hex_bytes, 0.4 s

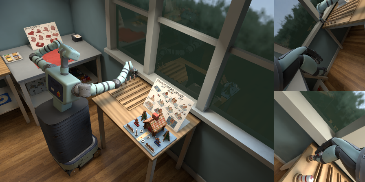R 36 1232 1749, 0 100 0, 76 0 65, 4, tips 13 30 105, 17 48 105, 3 47 105. L -635 1078 1785, 0 100 0, -94 0 -34, 22, tips 12 -22 105, 18 -57 105, 4 -57 105. Base. Camera 1297, 3 64 77, 100 -5 0

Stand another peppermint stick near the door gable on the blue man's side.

7F68056DA800800800FFF7FE80E800800800800800800800800800800800800800BB4800800800800800800800800800800800800
